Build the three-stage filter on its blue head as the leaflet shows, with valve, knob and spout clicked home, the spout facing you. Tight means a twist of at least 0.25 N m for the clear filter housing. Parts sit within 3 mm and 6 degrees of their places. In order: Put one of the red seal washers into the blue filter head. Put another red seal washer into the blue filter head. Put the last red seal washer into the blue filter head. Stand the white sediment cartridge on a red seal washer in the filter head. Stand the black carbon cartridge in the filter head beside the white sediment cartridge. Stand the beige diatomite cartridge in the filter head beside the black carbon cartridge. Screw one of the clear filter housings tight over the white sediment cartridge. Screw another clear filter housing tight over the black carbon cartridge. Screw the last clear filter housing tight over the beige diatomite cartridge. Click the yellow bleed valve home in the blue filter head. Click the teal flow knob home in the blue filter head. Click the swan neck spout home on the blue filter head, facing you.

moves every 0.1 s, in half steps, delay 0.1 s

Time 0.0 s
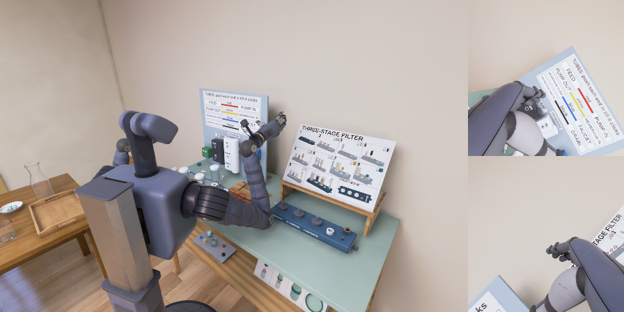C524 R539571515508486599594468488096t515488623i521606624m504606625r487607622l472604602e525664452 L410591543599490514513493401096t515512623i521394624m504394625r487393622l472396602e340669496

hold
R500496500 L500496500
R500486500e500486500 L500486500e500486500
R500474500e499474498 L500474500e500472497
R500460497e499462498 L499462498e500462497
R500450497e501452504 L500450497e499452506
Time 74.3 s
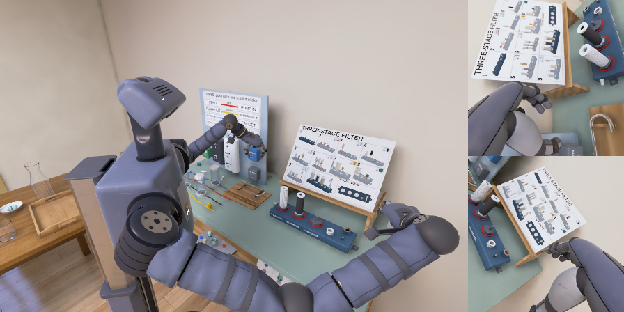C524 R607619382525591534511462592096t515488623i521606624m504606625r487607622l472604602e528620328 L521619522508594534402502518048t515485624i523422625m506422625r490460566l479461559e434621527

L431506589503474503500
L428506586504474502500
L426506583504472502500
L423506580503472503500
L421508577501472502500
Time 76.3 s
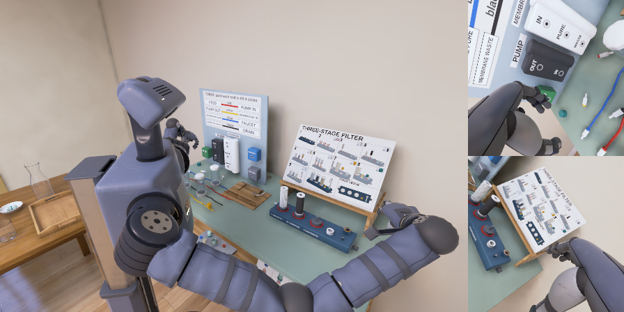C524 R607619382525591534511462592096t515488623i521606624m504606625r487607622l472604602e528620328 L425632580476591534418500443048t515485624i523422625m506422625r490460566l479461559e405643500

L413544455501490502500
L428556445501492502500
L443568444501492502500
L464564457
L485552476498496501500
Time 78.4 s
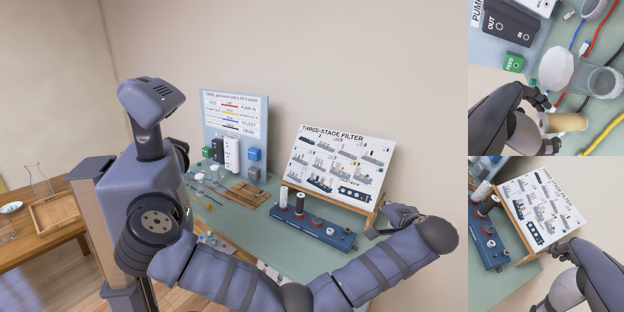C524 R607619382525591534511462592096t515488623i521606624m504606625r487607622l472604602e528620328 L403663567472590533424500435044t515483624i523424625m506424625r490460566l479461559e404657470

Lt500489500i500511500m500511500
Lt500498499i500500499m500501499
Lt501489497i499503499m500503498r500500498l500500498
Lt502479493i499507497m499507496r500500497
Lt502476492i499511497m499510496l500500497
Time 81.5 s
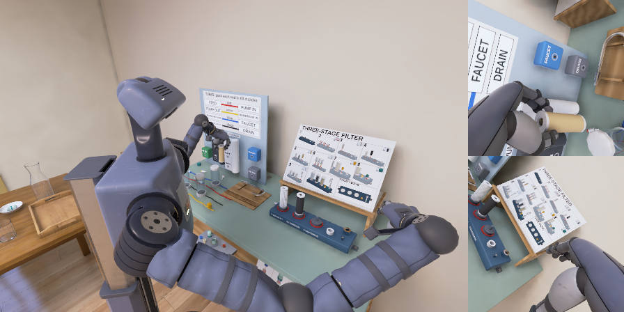C524 R607619382525591534511462592096t515488623i521606624m504606625r487607622l472604602e528620328 L481622555490591540403500476025t515473624i523432625m505434625r490457556l478458551e418638512

L602482457499520496500
L599482453497518497500
L595482449499518498500
L594484445499520498500
L595486439497520497500
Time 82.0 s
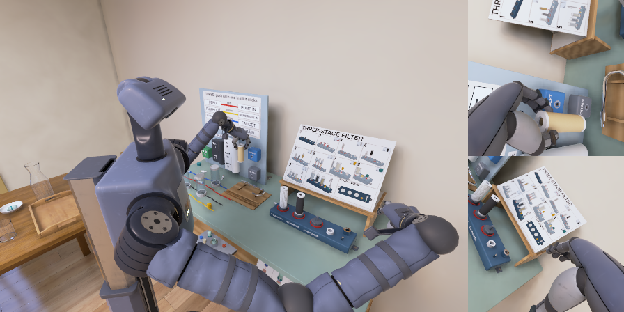C524 R607619382525591534511462592096t515488623i521606624m504606625r487607622l472604602e528620328 L508618543497591540400500493025t515473624i523432625m505434625r490457556l478458551e428627523

L592488436499518496500
L582488436500516497500
L572490440499516498500
L565492443497514497500
L557496447497512497500e549476506
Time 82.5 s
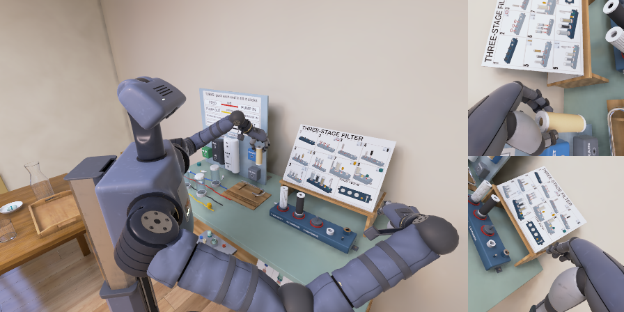C524 R607619382525591534511462592096t515488623i521606624m504606625r487607622l472604602e528620328 L531615527504592540400500508025t515473624i523432625m505434625r490457556l478458551e438607533

L556496448497512497500e579534486
L562496437497512497500e596554474
L569496427499514498500t501477493e605546467
L573498416499514498500
L572500411500514497500
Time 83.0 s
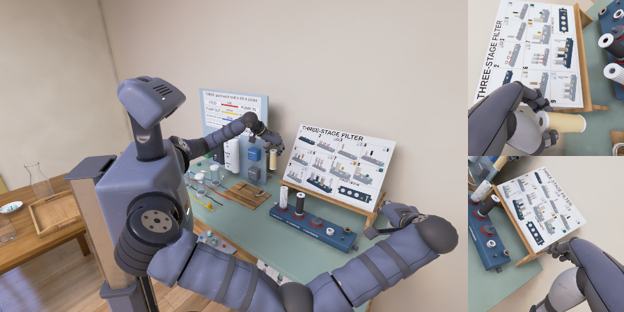C524 R607619382525591534511463592096t515488623i521606624m504606625r487607622l472604602e528620328 L547615511509592538402502519025t515473624i523432625m505434625r490457556l478458551e459611529

L569502411500514497500
L566506411500512500500
L563512411500512500500
L562516409499510498500
L559522409499510498500m501510497
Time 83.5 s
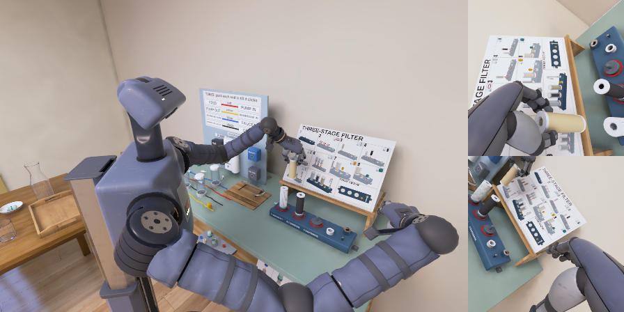C524 R607619382525591534511462592096t515488623i521606624m504606625r487607622l472604602e528620328 L565616488513592537405502530025t514473624i523433625m505434625r490457556l478458551e484616516

L556528408499510498500
L552538412499510498500
L547550416499508498500
L539562425500506500500
L529576442500506500500
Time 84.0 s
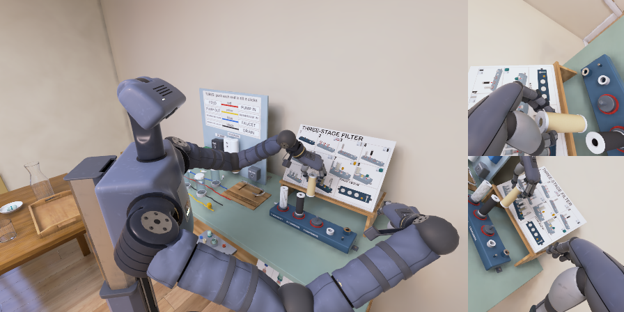C524 R607619382525591534511462592096t515488623i521606624m504606625r487607622l472604602e528620328 L580625464517592534408502538025t514473624i523433625m507433625r490457556l478458551e498621501

L519572463499506498500
L507556484
L501530494
L499512498
L500502500500502500500
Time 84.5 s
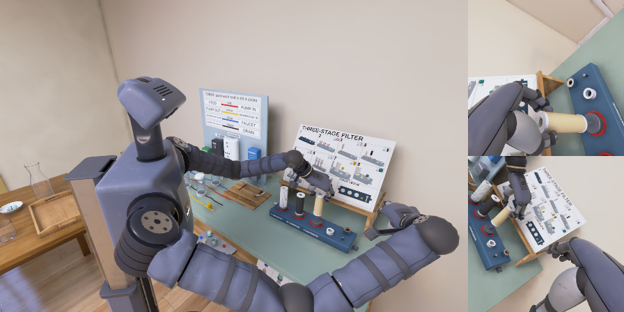C524 R607619382525591534511462592096t515488623i521606624m504606625r487607622l472604602e528620328 L585641455518592534409503541025t514473624i523433625m507433626r490457556l478458551e498627495

hold
hold
L500506500t504477493m499510496
L500512500
L499516498
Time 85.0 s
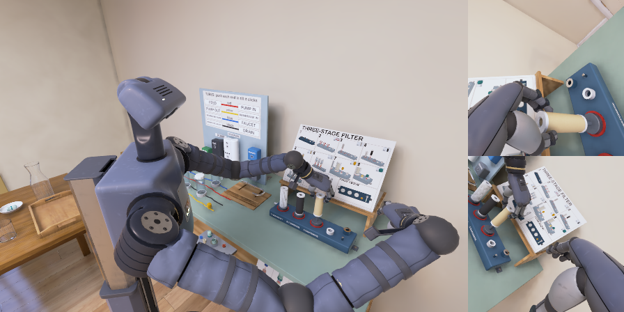C524 R607619382525591534511462592096t515488623i521606624m504606625r487607622l472604602e528620328 L585642455518592533409503542025t514473624i523433625m507433625r490457556l478458551e497628495

L499516498
L500520500
L500524500
L500524500
L500520500
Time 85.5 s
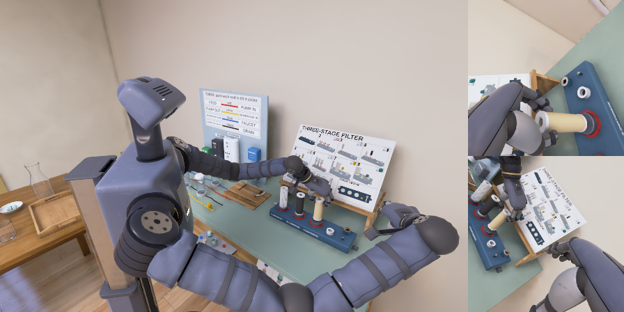C524 R607619382525591534511462592096t515488623i521606624m504606625r487607622l472604602e528620328 L585647455518592533409502542025t515473624i523432625m506434625r490457556l478458551e496630495

L500512500
hold
hold
Lt501488497i499507498m500505498
Lt500501500i500501500m500501500
Lt500502500i500499500m500499500
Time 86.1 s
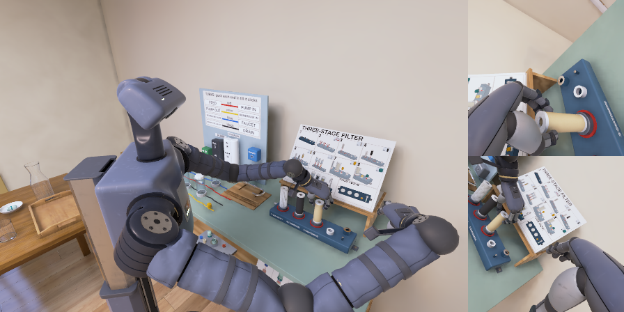C524 R607619382525591534511462592096t515488623i521606624m504606625r487607622l472604602e528620328 L585650455518592533409503542026t515474624i523432625m506433625r490457556l478458551e495631495

Lt500503500i500497500m500497500
Lt500503500i500496500m500496500
Lt500507500i500492500m500491500r500501502l500501501
Lt500508500i500493500m500491500r500504503l501503503
Lr500501505l500502505
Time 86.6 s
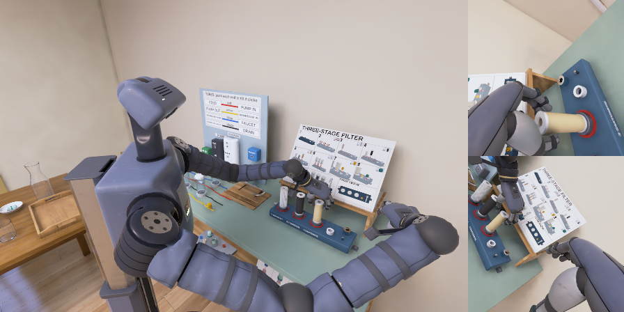C524 R607619382525591534511462592096t515488623i521606624m504606625r487607622l472604602e528620328 L585650455518592533409502542039t514480624i523426625m506427625r490457556l478459552e495631495

Lt501503500r500501504l500501503
Lr500500507l500500502
Lr500501505l500499503
Lr500500504
hold
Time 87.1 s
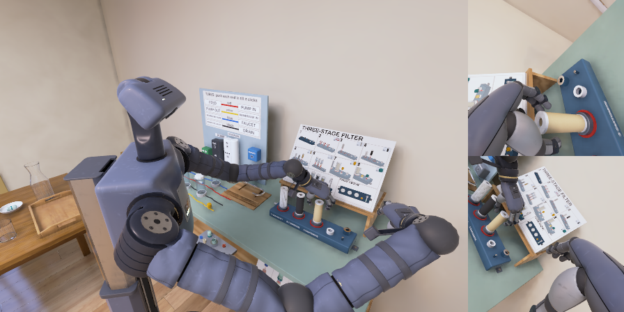C524 R607619382525591534511462592096t515488623i521606624m504606625r487607622l472604602e528620328 L585650455518592533409503542047t515485624i523423625m506422625r490460565l478460557e495631495

Lr500500501l500500501
hold
L498490501
L497472500l501501501
L493444504t500508500i501491500m500492500
L481418508500498500500t500510500i501489500m500490500
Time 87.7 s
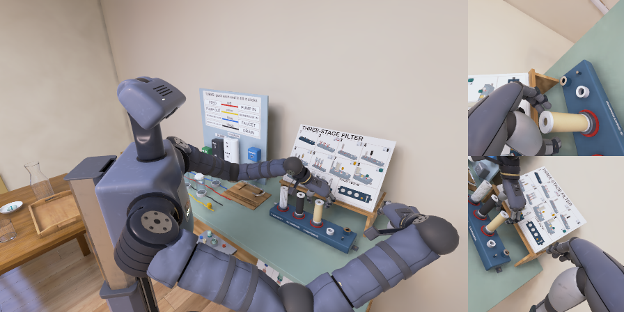C524 R607619382525591534511462592096t515488623i521606624m504606625r487607622l472604602e528620328 L585646455518593533409502542048t515485624i523422625m506422625r490460566l478461559e495630495

L464406520
L446410529i500496500
L428428542500498500500
L417448551
L410470557
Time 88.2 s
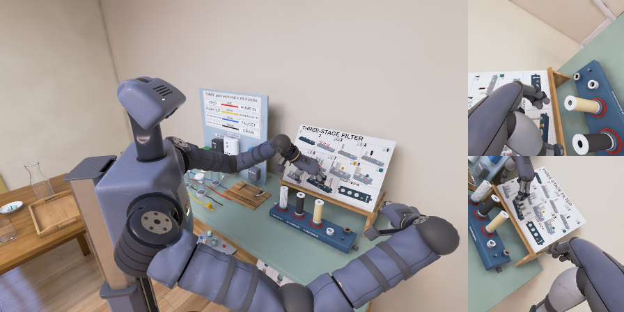C524 R607619382525591534511462592096t515488623i521606624m504606625r487607622l472604602e528620328 L572625462519592534409504541067t515494624i524412625m506412625r490460566l479461559e495623502

L407484560500498503500e429490567
L406498563500496503500
L410506567
L411516572500496503500
L414524575500496503500
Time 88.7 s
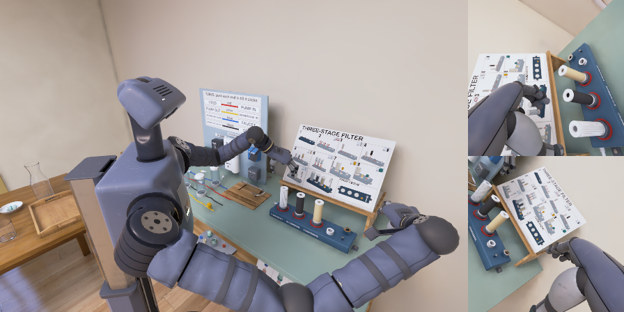C524 R607619382525591534511462592096t515488623i521606624m504606625r487607622l472604602e528620328 L548622479518592534408503539068t515494624i524412625m506412625r490460566l479461559e474621519

L427524566501496502500
L450518550
L464516538500498503500e418442530
L469516534500498503500e426436523
L469514534500498500500e431462511
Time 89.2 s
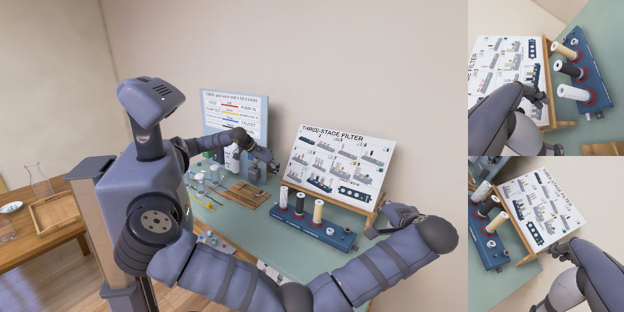C524 R607619382525591534511462592096t515488623i521606624m504606625r487607622l472604602e528620328 L532627493515593535407502537068t515494624i524412626m506412625r490460566l479461559e445610532

L465516537500498500500e441522492
L461520543e446572472
L457522549501496502500
L449522558501494502500
L436524570501494502500
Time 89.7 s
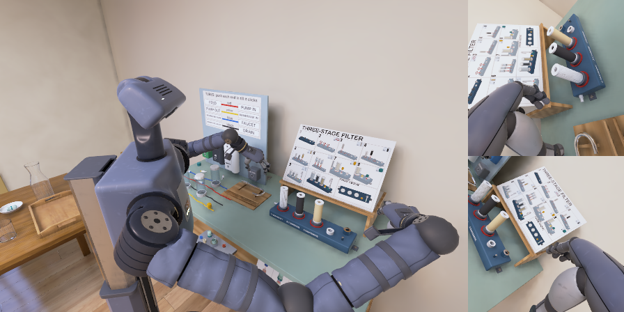C524 R607619382525591534511462592096t515488623i521606624m504606625r487607622l472604602e528620328 L522632504515593535406502535068t515494624i524412626m506412625r490460566l479461559e429617529

L422524575501494502500
L418520576501494502500
L415514573
L413508570501496502500
L409502566501494502500e439512452
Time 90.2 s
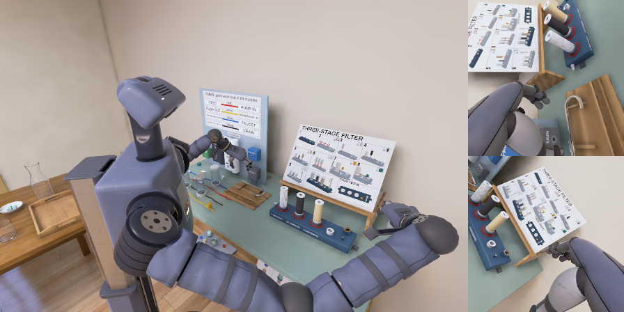C524 R607619382525591534511462592096t515488623i521606624m504606625r487607622l472604602e528620328 L501637524513593536405502531068t515494624i524412626m506412625r490460566l479461559e409633512

L408498561e443502457
L405494558500496503500
L404492557500496503500
L403490552
L402488548500496500500
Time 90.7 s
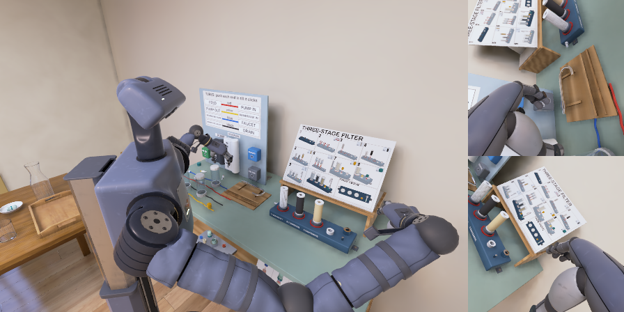C524 R607619382525591534511462592096t515488623i521606624m504606625r487607622l472604602e528620328 L476636540511593536404500527068t515494624i524412626m506412625r490460566l479461559e395635500

L399486545
L396488540500498503500
L395490536500498503500
L394492529
L392496520
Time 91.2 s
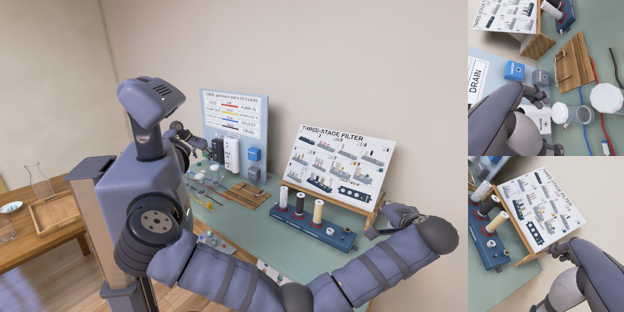C524 R607619382525591534511462592096t515488623i521606624m504606625r487607622l472604602e528620328 L449633551510593536403501525068t515494624i524412626m506412625r490460566l479461559e387634492

L390506511
L402524504
L419544497
L446552495
L476548496
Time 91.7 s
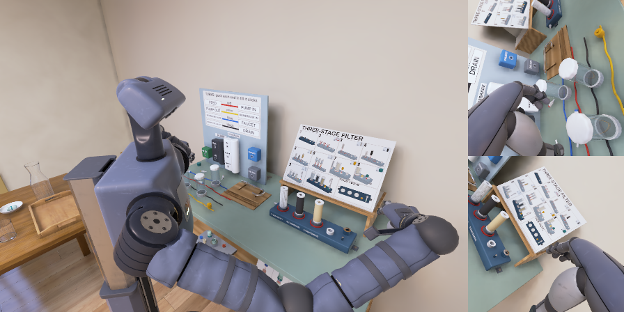C524 R607619382525591534511462592096t515488623i521606624m504606625r487607622l472604602e528620328 L423639552510593536403500525068t515494624i524412626m506412625r490460566l479461559e380634482

L494534499
hold
hold
hold
hold
L500502500
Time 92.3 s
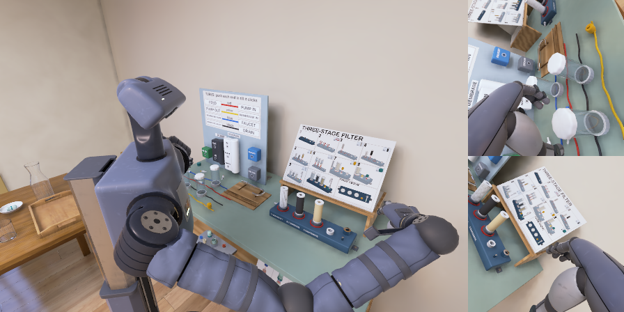C524 R607619382525591534511462592096t515488623i521606624m504606625r487607622l472604602e528620328 L422645552509593536403500525068t515494624i524412626m506412625r490460566l479461559e381637478

L500510500
L499520498
L499528498501498502500
L499534498
L500530500
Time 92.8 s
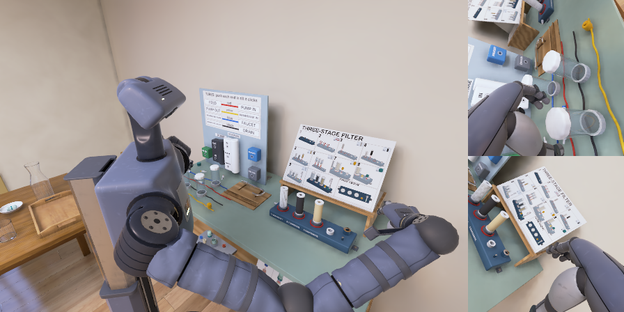C524 R607619382525591534511462592096t515488623i521606624m504606625r487607622l472604602e528620328 L421649552508593537403499524068t515494624i524412626m506412625r490460566l479461559e381638476

L500520500
L500510500
hold
hold
Lt500494500i500504500m500504500
Lt500486500i500512500m500512500
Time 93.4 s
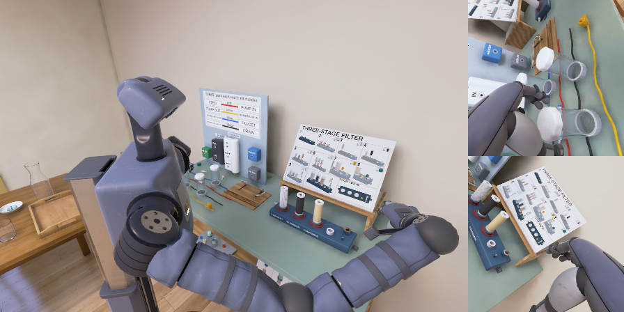C524 R607619382525591534511462592096t515488623i521606624m504606625r487607622l472604602e528620328 L422653552508593537403499524068t515494624i524412626m506412625r490460566l479461559e382640474

Lm500512500
Lt500489500i500512500m500512500
Lt500497500i500502500m500502500
Lt501483497i499507499m500506498r500500498l500500498
Lt502469492i498512497m500511495r500500497
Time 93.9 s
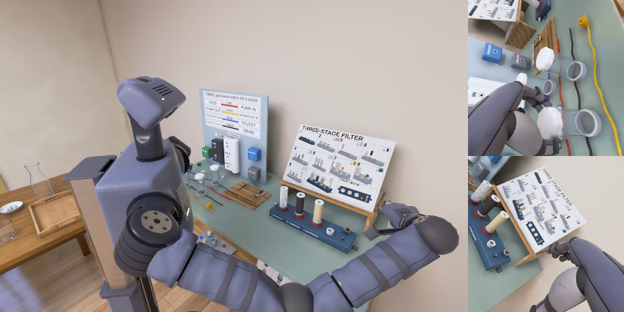C524 R607619382525591534511462592096t515488623i521606624m504606625r487607622l472604602e528620328 L422653552508593537403499524048t515486625i524423626m506423626r490460566l479461559e382640474

Lt503466491i498515497m500515495l501500497
Lt503465490i498519496m500518495r500500497
Lr500500497l501499498
Ll500500498
Lr500500497l500500498
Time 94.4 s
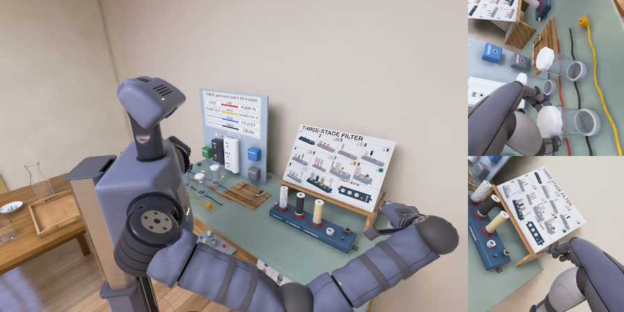C524 R607619382525591534511462592096t515488623i521606624m504606625r487607622l472604602e528620328 L422653552508593537403499524046t515483624i524422625m506422625r490460562l479460555e382640474

Ll500500498
L500498500
L500486500r500499497l500499498
L506474501
L523468502500502500500
L542470504500504500500
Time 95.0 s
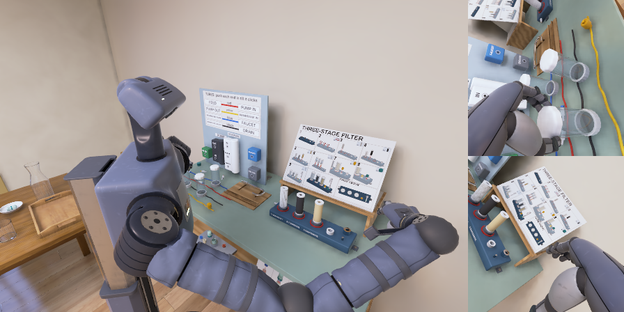C524 R607619382525591534511462592096t515488623i521606624m504606625r487607622l472604602e528620328 L422650552508593537403499524046t515483624i524422625m506422625r491459557l479460552e382639475

L570486499500504500500r499499499l500499499
L590506492500504500500
L601516481500504500500
L602514469502506499500r500498499e533528509
L600508458500506497500
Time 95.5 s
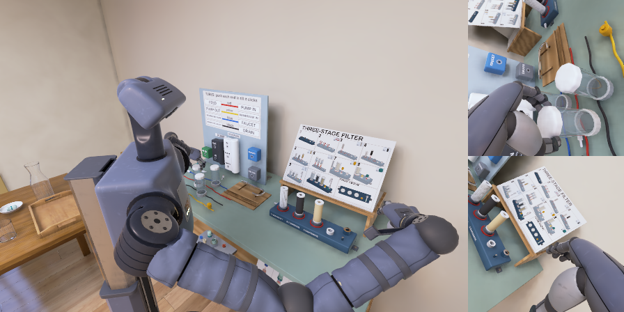C524 R607619382525591534511462592096t515488623i521606624m504606625r487607622l472604602e528620328 L444649550509593536404499528046t515483624i524422625m506422625r490458556l478459551e386640481

L597504450499506498500
L594498447500508500500
L593494446500510500500
L592490444499510498500
L593486446499510498500
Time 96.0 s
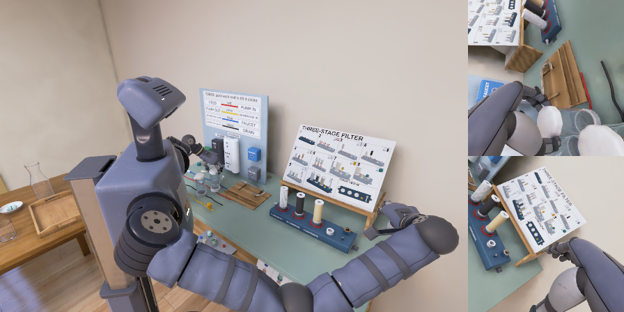C524 R607619382525591534511462592096t515488623i521606624m504606625r487607622l472604602e528620328 L469650537512593536406499535046t515483624i524422625m506422625r490457556l478459551e393645485

L594482447500512500500
L594480450500512500500e552500553
L594476453499512498500
L595472457499512498500
L596468462500510500500
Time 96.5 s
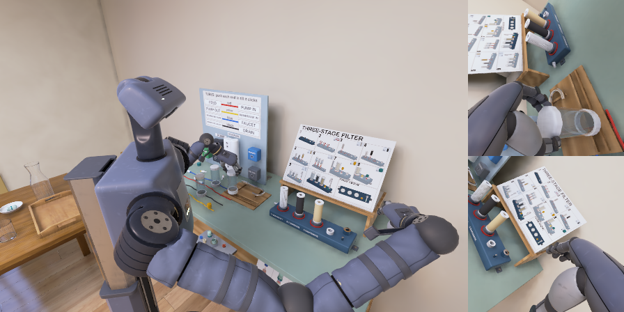C524 R607619382525591534511462592096t515488623i521606624m504606625r487607622l472604602e528620328 L495644523515593534410499544046t515483624i524422625m506423625r490457556l478459551e406645498

L595464465500510500500
L595460465499510498500
L595458465499510498500
L593454464499508498500
L590448461499508498500e589434556
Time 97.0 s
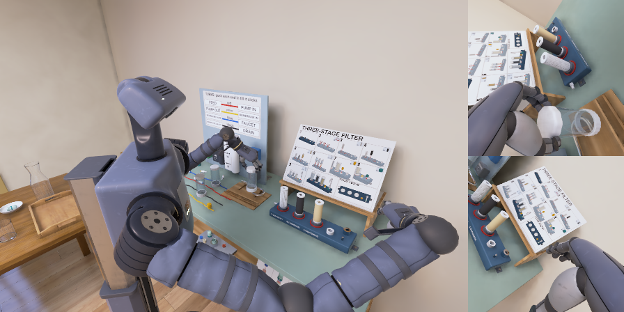C524 R607619382525591534511462592096t515488623i521606624m504606625r487607622l472604602e528620328 L520635513517593532415498552046t515483624i524422625m506423625r490457556l478459551e426634518

L583444456499506498500e591432546
L580442452499506498500e587426539
L570442449
L561442449
L556442440e604484484
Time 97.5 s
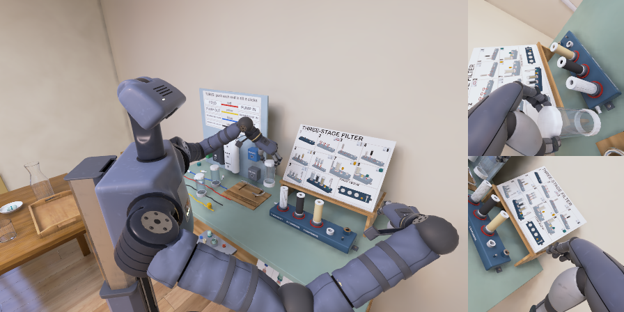C524 R607619382525591534511462592096t515488623i521606624m504606625r487607622l472604602e528620328 L541621501518593531417498555046t515483624i524422625m506423625r490457556l478459551e449616529

L556442430e610486473
L547456432e597494466
L535474439
L519496458
L509514479
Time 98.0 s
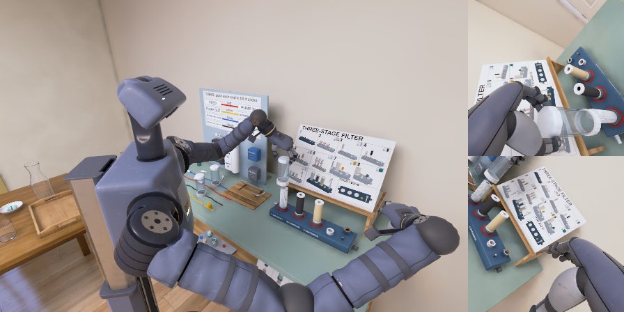C524 R607619382525591534511462592096t515488623i521606624m504606625r487607622l472604602e528619328 L553610485519593531417498556046t515483624i524422625m506423625r490457556l478459551e475614522

L502516493
hold
hold
hold
hold
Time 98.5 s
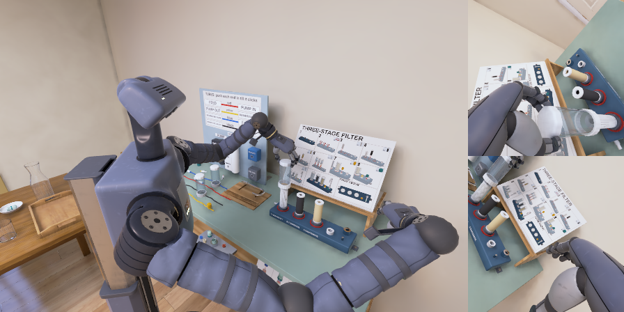C524 R607619382525591534511462592096t515488623i521606624m504606625r487607622l472604602e528620328 L554612483519593531417499556046t515483624i524422625m506423625r490457556l478459551e476615521

L500508500
L500520500
L499534498
L499546498
L500558500
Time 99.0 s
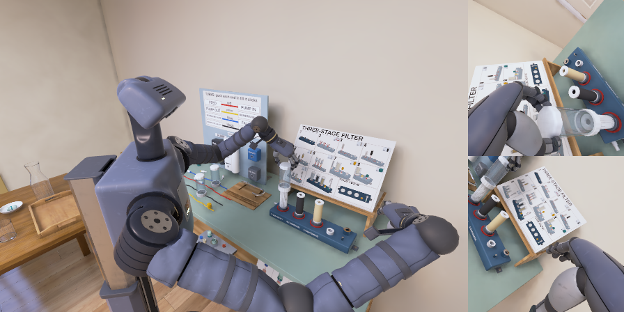C524 R607619382525591534511462592096t515488623i521606624m504606625r487607622l472604602e528619328 L554618483519593531417499556046t515483624i524422625m506423625r490457556l478459551e474617521

L500568500
L500572500
L500570500
L499556498
L499540498
